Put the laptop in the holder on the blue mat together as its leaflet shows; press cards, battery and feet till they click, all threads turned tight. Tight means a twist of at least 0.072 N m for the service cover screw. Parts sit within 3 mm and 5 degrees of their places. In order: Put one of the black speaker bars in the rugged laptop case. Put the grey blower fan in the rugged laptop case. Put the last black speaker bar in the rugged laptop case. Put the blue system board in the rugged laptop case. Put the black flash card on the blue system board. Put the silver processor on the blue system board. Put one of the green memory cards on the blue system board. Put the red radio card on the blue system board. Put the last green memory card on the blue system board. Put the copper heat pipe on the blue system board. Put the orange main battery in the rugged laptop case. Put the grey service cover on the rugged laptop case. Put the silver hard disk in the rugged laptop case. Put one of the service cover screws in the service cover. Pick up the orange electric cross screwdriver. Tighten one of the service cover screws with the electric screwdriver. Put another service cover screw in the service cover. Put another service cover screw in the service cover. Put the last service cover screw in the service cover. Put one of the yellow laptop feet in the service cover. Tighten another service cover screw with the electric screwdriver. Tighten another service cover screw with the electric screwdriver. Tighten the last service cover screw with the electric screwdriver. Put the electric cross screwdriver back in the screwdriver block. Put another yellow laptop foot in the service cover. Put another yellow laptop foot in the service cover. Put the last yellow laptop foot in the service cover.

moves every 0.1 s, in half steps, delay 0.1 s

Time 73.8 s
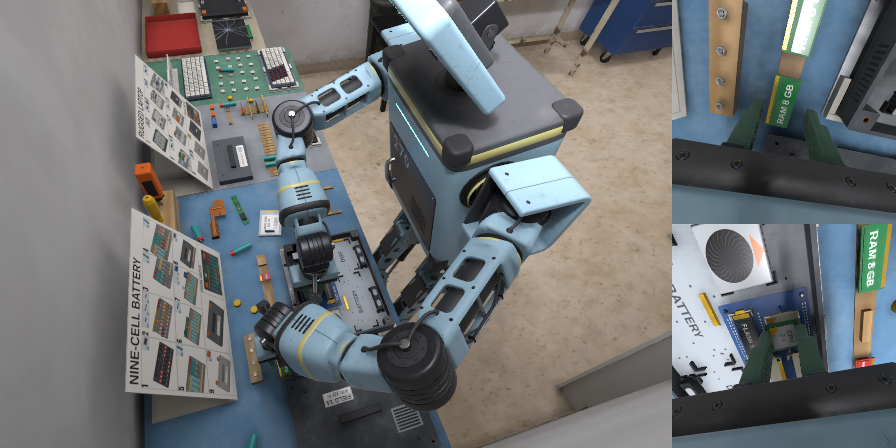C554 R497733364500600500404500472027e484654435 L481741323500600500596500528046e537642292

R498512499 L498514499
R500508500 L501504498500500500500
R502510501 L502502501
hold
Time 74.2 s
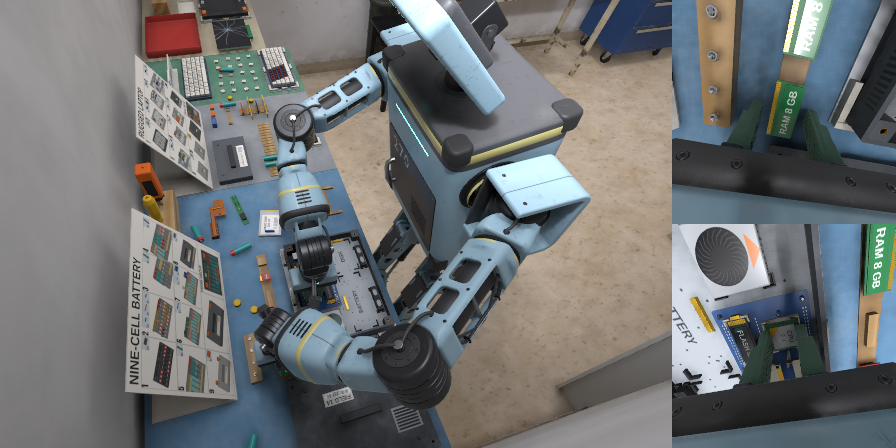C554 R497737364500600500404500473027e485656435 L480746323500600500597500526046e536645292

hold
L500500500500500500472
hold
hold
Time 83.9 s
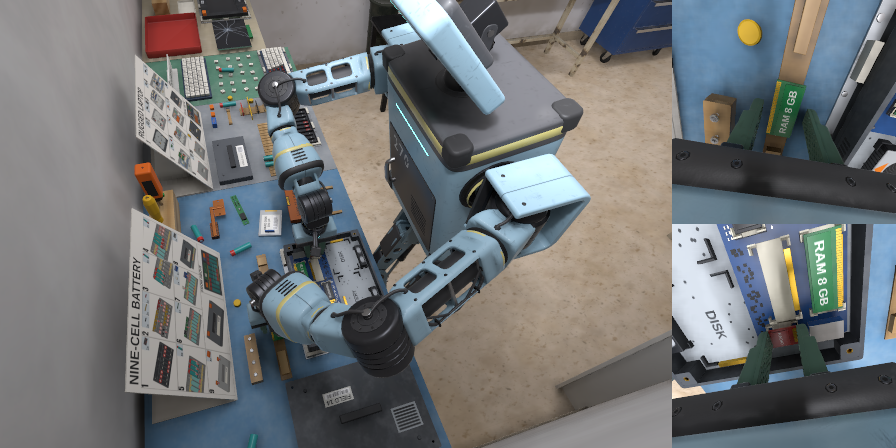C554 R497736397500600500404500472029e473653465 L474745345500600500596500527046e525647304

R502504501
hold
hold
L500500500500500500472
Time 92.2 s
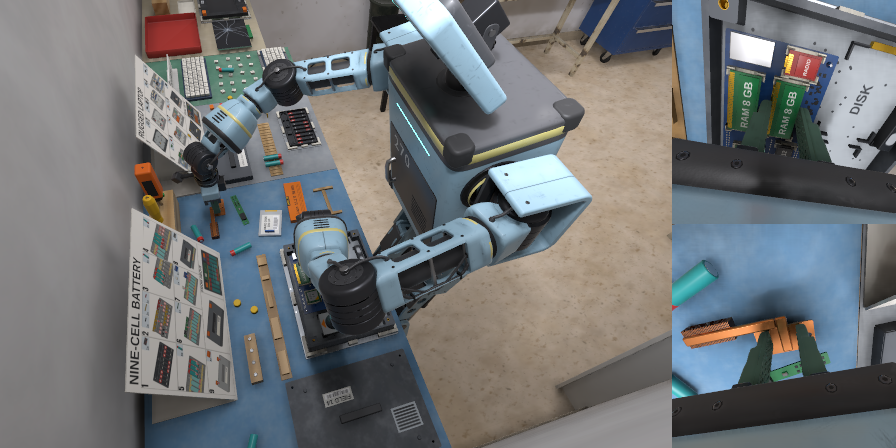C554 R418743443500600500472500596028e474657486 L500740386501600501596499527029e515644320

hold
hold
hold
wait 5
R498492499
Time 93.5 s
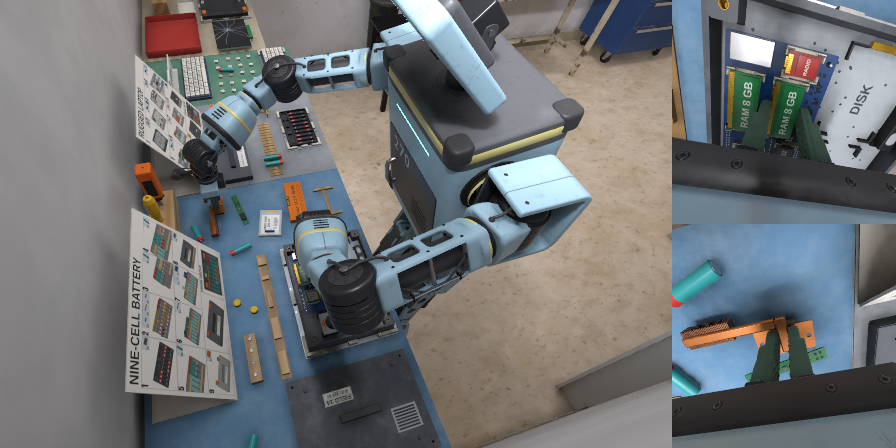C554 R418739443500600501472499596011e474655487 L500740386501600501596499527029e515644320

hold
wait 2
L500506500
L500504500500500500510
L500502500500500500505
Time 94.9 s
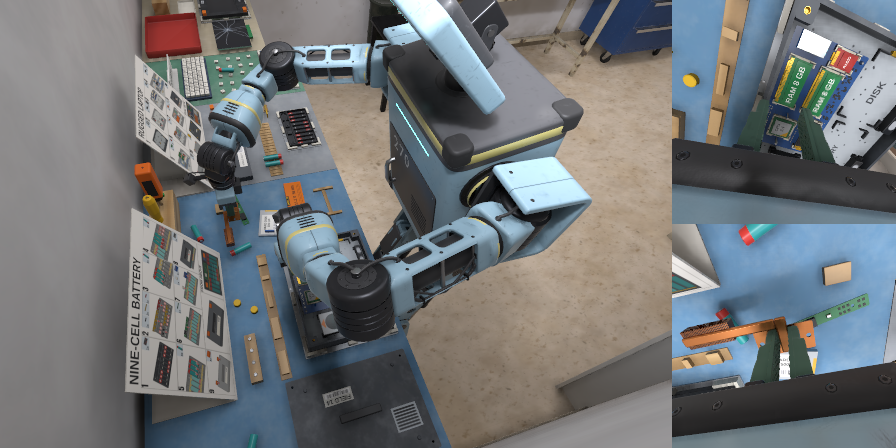C554 R437725423500600500472500596011e472647487 L486725376501600501590499543034e518635314

R597500401e498502435 L398466429500466500500e504496495
R597500401e503506426 L398466429499466502500e496498505
R598502399498500499500e507508419 L400468429499468502500e491502516
R598502399 L407472434500470500500e485506525
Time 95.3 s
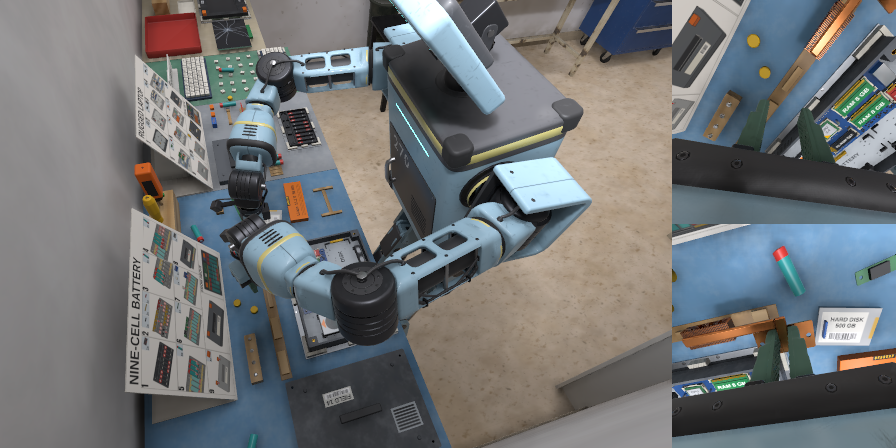C554 R459725401500600501472499596011e472646473 L463717360501600501576499565034e518633312

R597502401 L419476443500472500500e480510532
R597502401 L445486461499480502500e486510527
R595502402 L469494479499490502500e493506519
R582508417 L488500490
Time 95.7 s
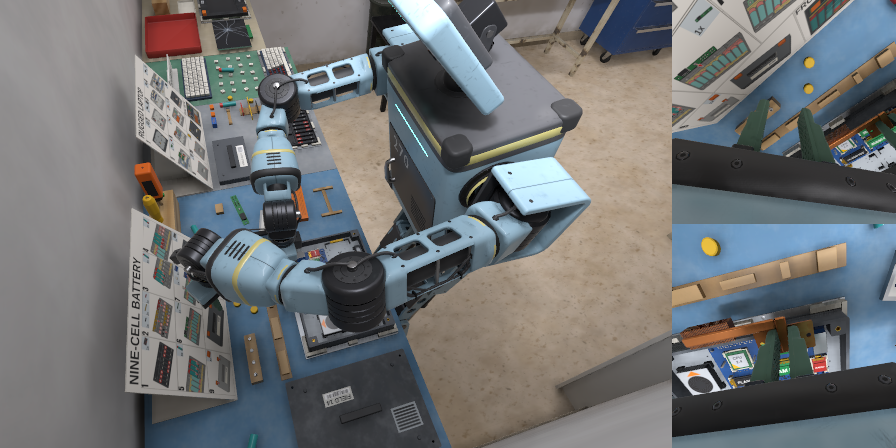C554 R481726379500600500472500596011e476649452 L446712348501600501562499579034e515635318

R564514435
R536510461498500501500
R518510482
R506506495
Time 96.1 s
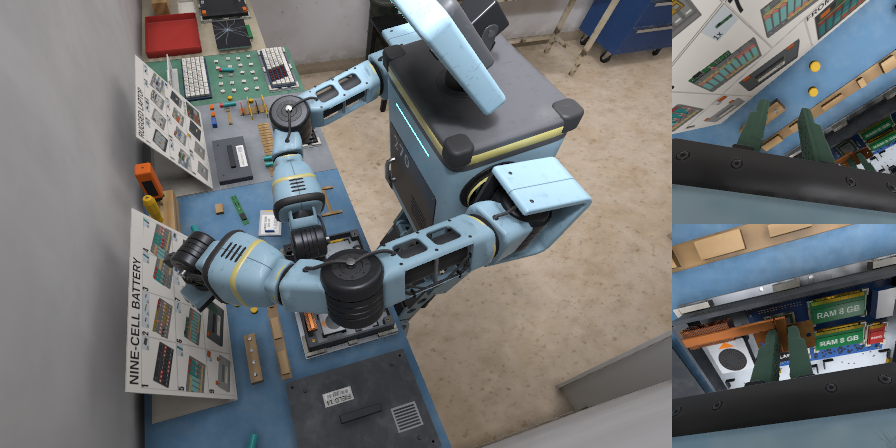C554 R495728364500600500472500596011e483652437 L445712346500600501561499579034e515636319

R501502498
hold
R500500500 L500500500
hold
hold
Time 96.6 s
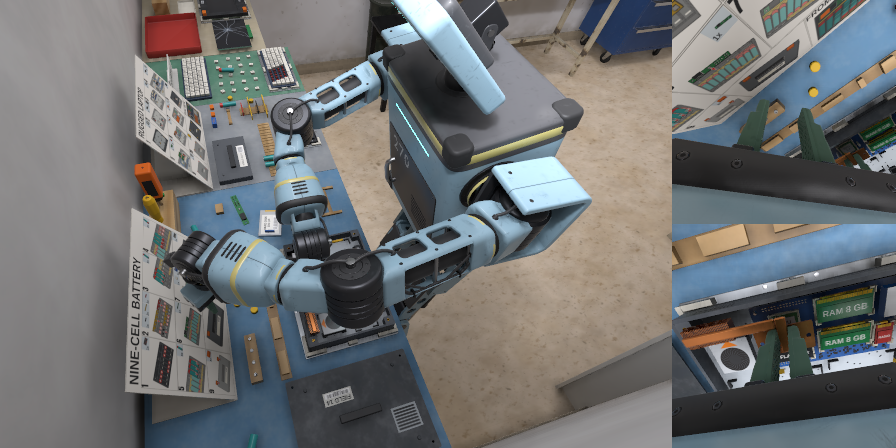C554 R496729364500600500472500596011e483652437 L445712346500600501561499579034e515636319

R499514502
R499528502501502498500
R501524502
R502514501
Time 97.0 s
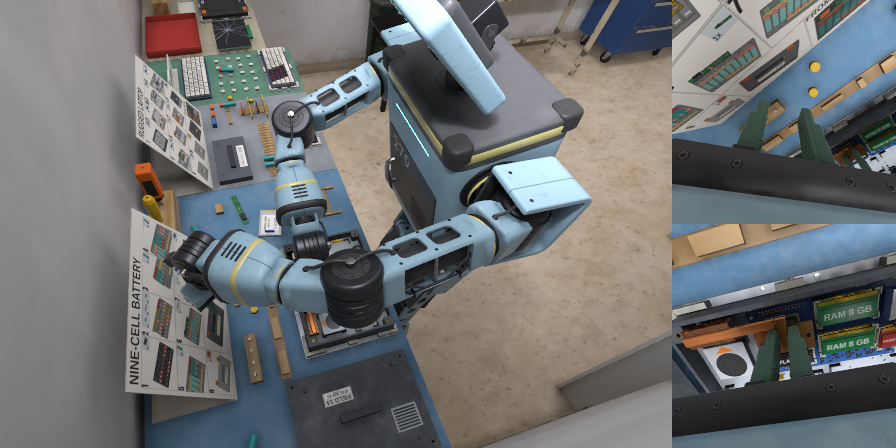C554 R496733364501600500473500596011e484654436 L445712346500600501561499579034e515636319

R500510500
R500512500
R500512500
R501512498
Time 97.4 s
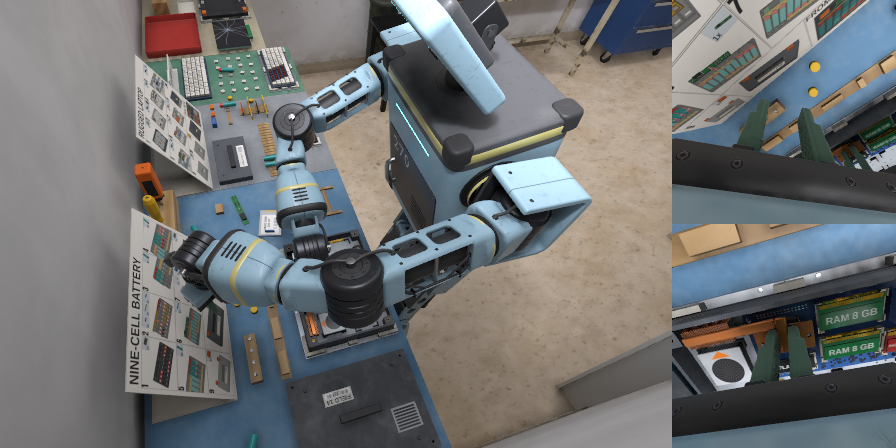C554 R496735364501600500473500596011e484656436 L444712346500600501561499579034e515636319

R501508498
hold
hold
R500500500
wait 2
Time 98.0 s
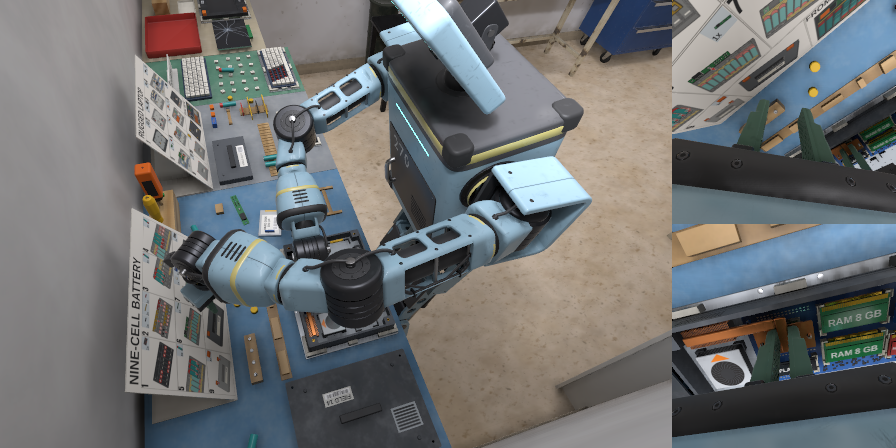C554 R496736364501600500473500596011e485657436 L445712346500600501561499579034e515636319

hold
R500500500500500500510
R500500500500500500505
hold
hold
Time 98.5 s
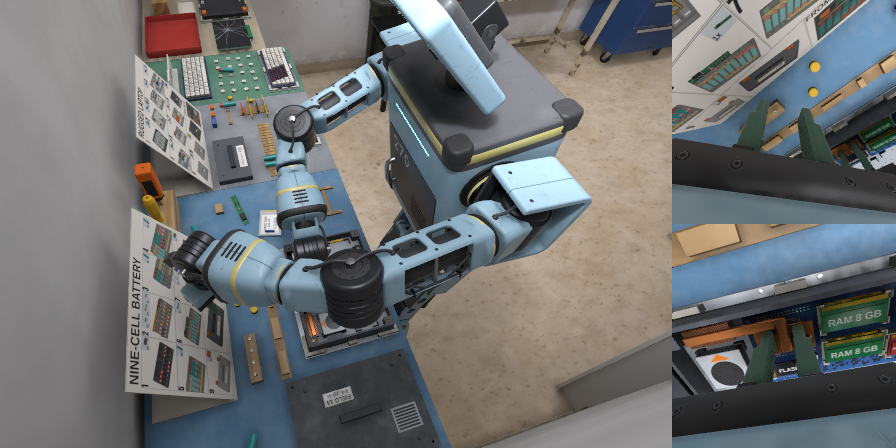C554 R496736364501600500473500596017e485657436 L444712347500600501561499579034e515636319

R500494500
R500482500
R498472522502490501500
R489472574502464501500
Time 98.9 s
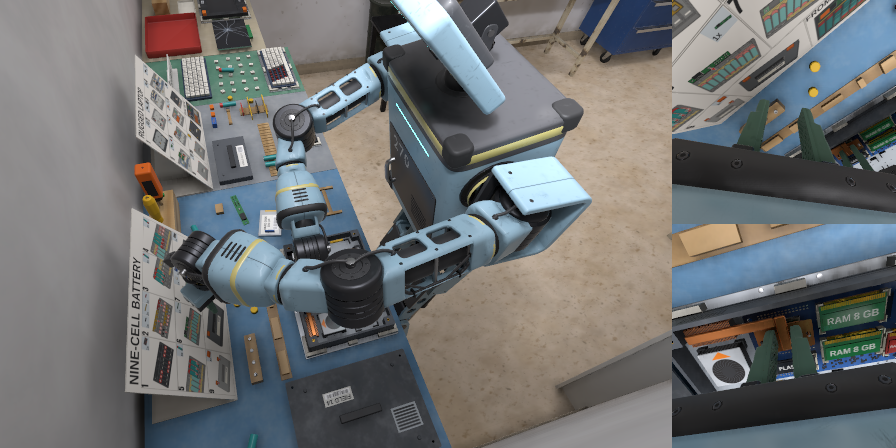C554 R496734364500600500473500596016e484656436 L444712346500600501561499579034e515636319

R479478617501444498540
R476488635501436498540
R477496637501434498540
R479500638501432498540
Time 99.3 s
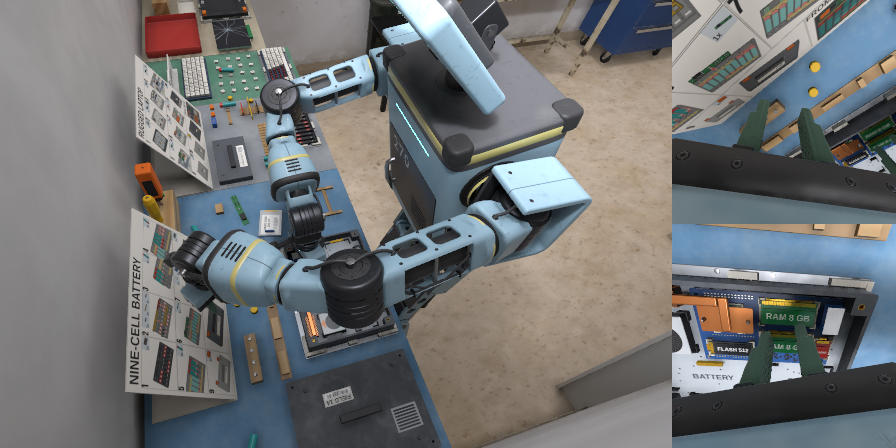C554 R492730385500600500440500580033e475650456 L444712347500600501561499579034e515636319

R479500638501432498533e486468627
R477500637502434499500e497464626
R477500637502434501500e509468627
R477504637501434498500e521472629
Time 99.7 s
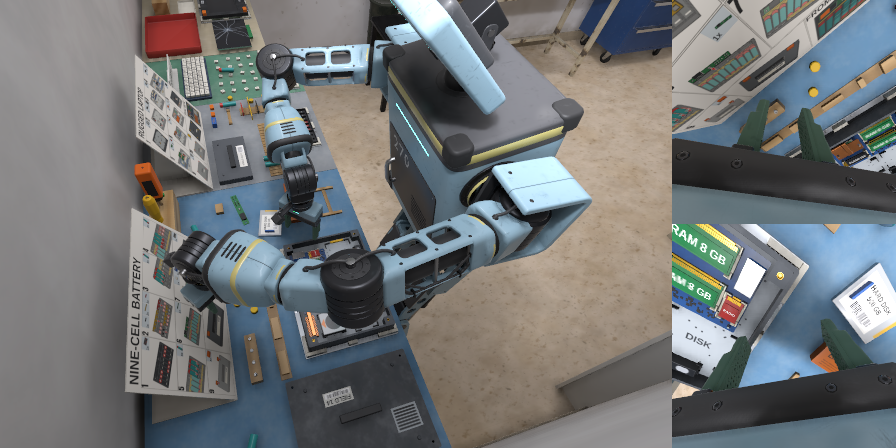C554 R487729415500600500409500541081e471643484 L444712346500600501561499579034e515636319

R478510633501434498500e533478624
R481524626500436500500e545502619
R483532601500448500500e545518596
R491532560501470498500
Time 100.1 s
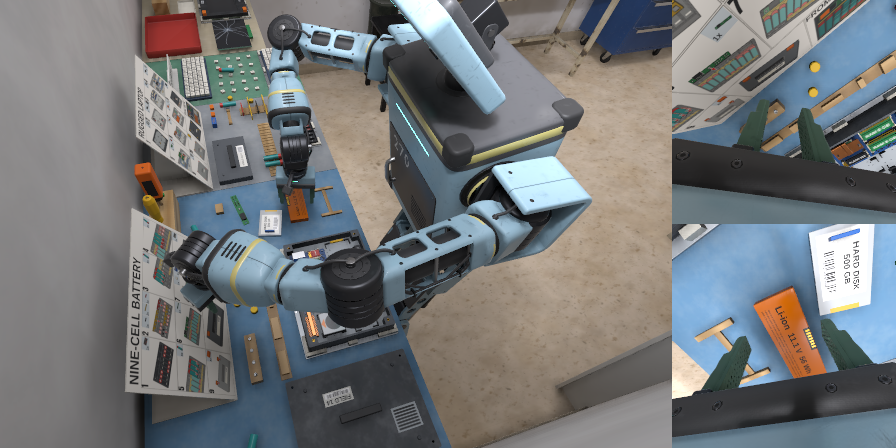C554 R482732445499600499400499492081e479639512 L444712346500600501561499579034e515636320

R496522522502488501500
R499512504
hold
R500500500
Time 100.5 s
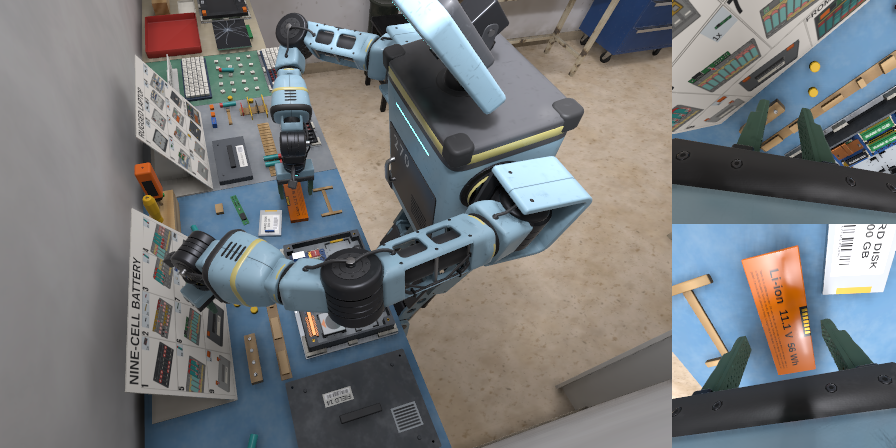C554 R480737453500600500403500478081e482642519 L444712346500600501561499579034e515636320

hold
R498504499
R497518497500502500500
R497530497
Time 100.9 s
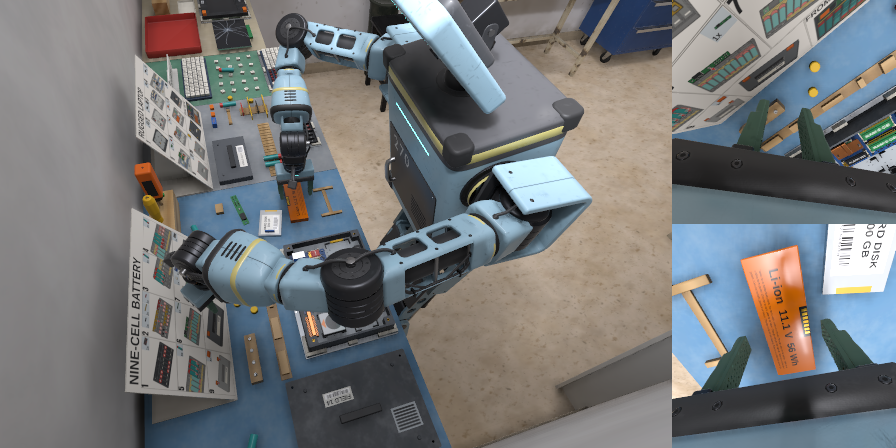C554 R480737453500600500402500478081e482642518 L445712347500600501561499579034e515636320

R498534499e502530499
R500528500e507534504
R499516502
R500504500500500500466
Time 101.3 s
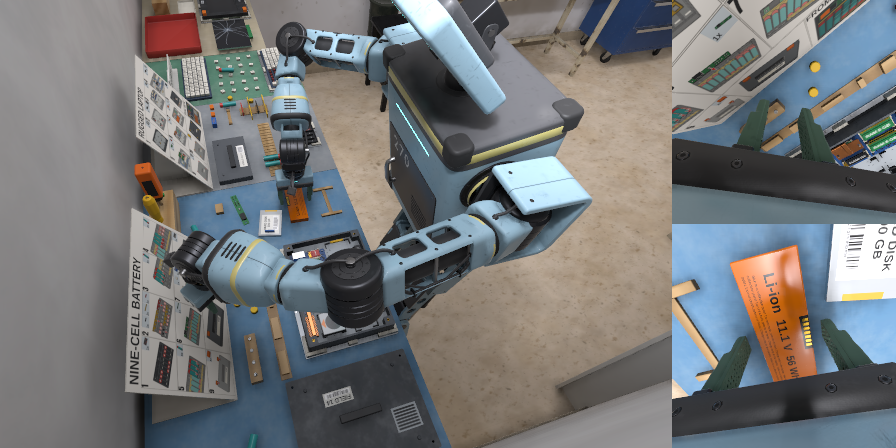C554 R480744452500600500402500479081e482648517 L444712346500600501561499579034e515636320

hold
hold
hold
hold
hold
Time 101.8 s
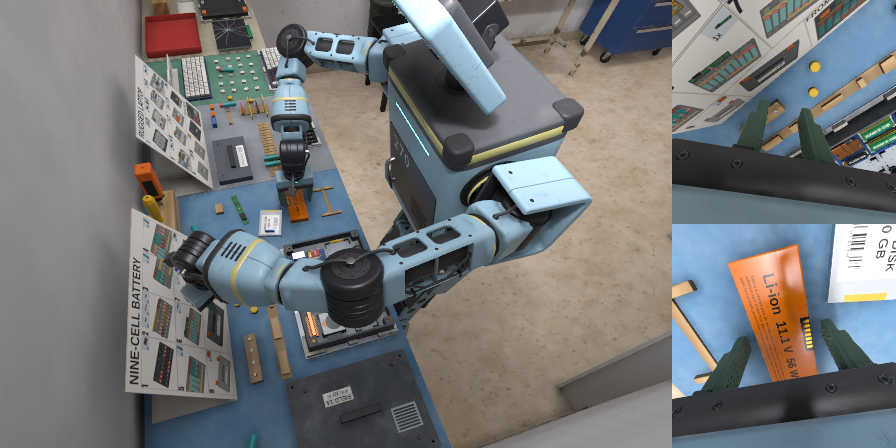C554 R480745452500600500402500479081e482649517 L444712346500600501561499579034e515636320

hold
hold
hold
hold
R500494500
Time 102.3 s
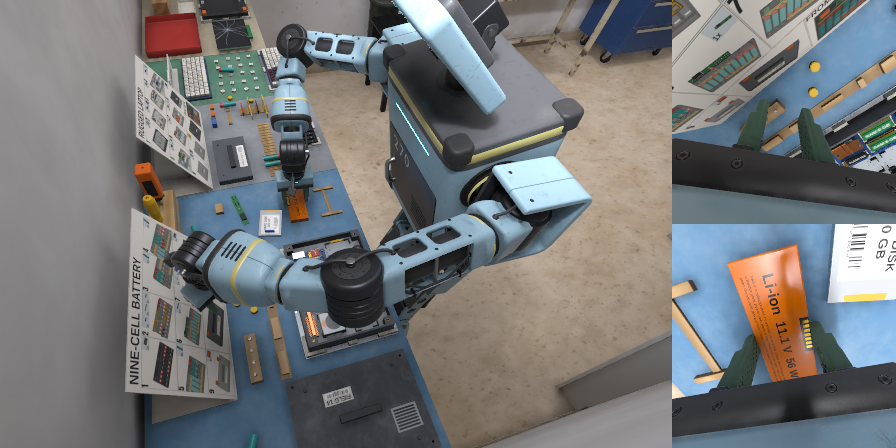C554 R480745452500600500402500479058e482649517 L444712346500600501561499579034e515636320

R500480500
R499454487500504500500
R505418460500514500500
R513408427500526500500e473466457
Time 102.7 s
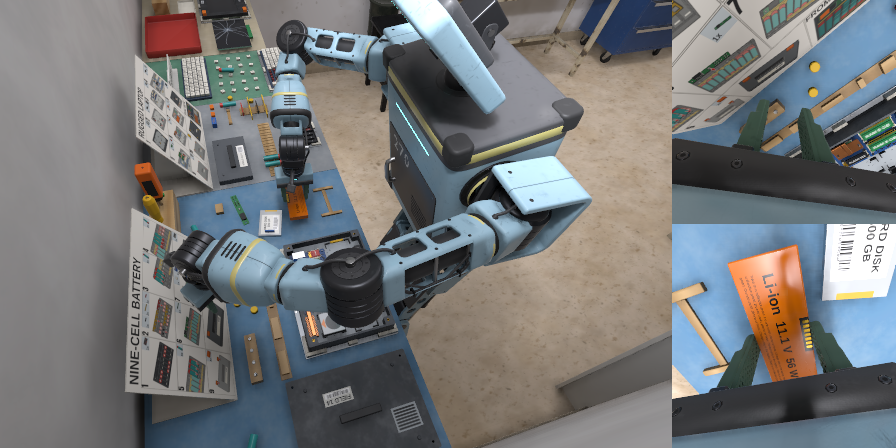C554 R480738451500600500402500482058e482647518 L444712347500600501561499579034e515636320

R518434393500536500500e456482413
R520466373500542500500e455502383
R521482369500542500500e465514375
R519490389500536500500e479514392
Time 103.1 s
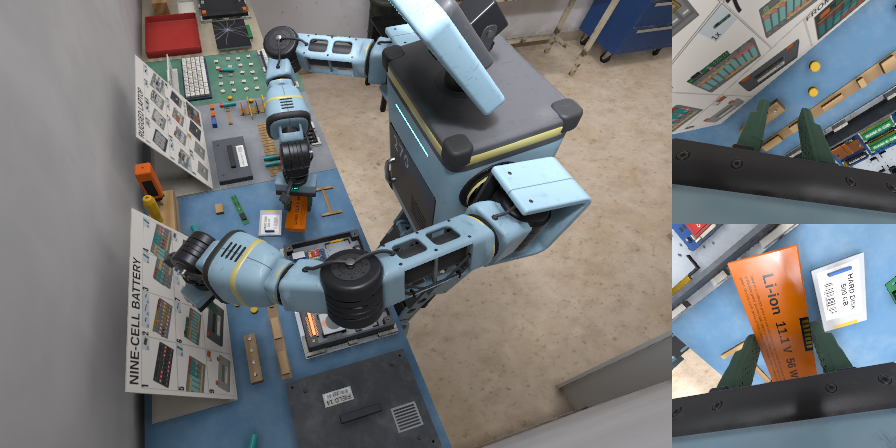C554 R484725426500600500400500510058e474643501 L444712346500600501561499579034e514636319

R514498429499524502500e491512431
R506500466498512501500e497506468
R501500488
hold
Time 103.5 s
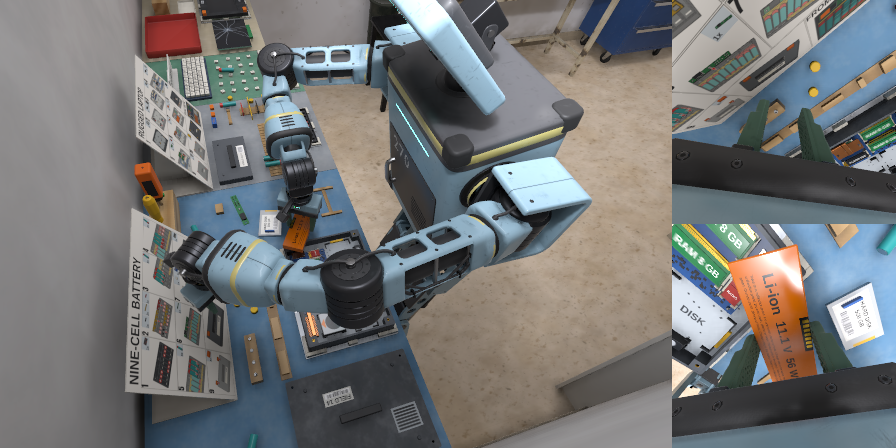C554 R487725413500600500403500525058e472645484 L445712346500600501561499579034e515636319

R500498500500500500500
hold
B500500502
B499499509
B497498521
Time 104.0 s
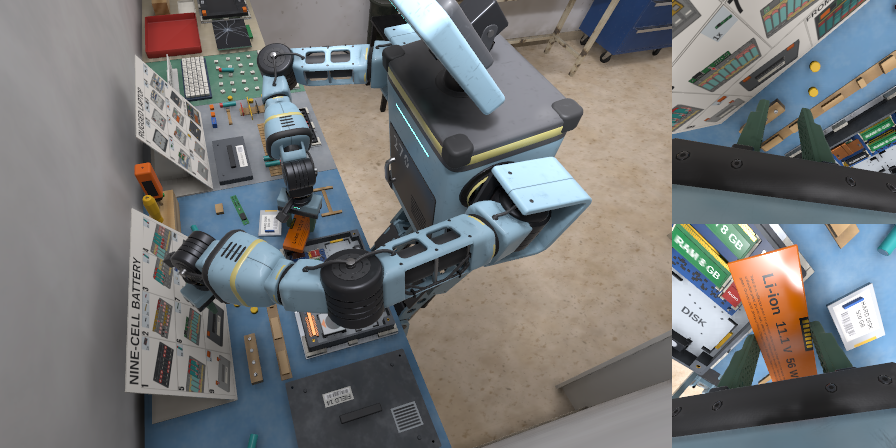C554 R487725412500600500403500525058e471646484 L445712346500600501561499580034e515636319

B495497533
B494496544
B493495554
B493495563
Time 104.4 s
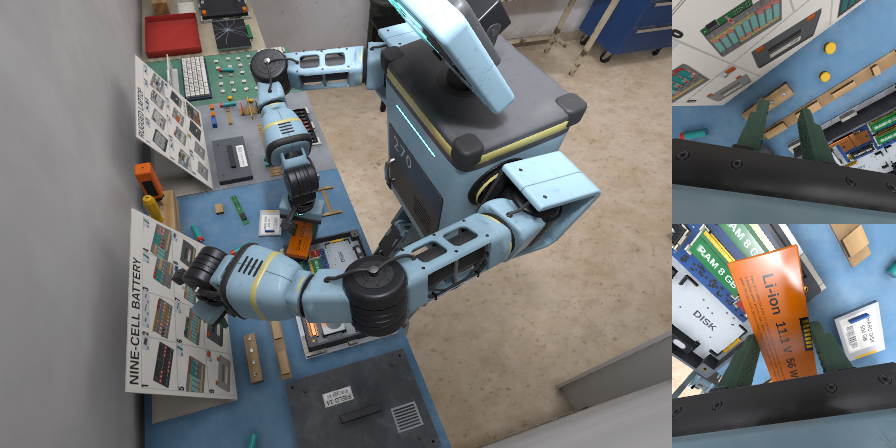C554 R489725406500600500401500516058e467646475 L453712336500600501553499585034e526636316

B492494569
B491493573
B490493575
B490493575
